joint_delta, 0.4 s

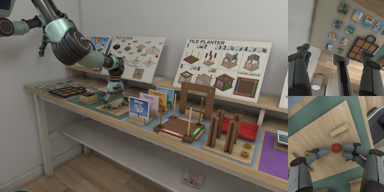R joints -10 35 87 36 -78 -137, 361 -448 831, 0 1 -100, -71 70 0, 29, tips 0 -24 130, 12 22 131, -12 22 131. L joints 44 -9 62 -7 -107 94, 625 160 1045, 0 0 -100, 0 -100 0, 126, tips 0 75 145, 12 -74 147, -12 -74 147. Torso joints 872. Base. Camera -519 -833 1207, 92 24 -31, 26 -96 4

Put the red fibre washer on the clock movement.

R503492489493508494499t500500500i500500500m500500500 B500500500
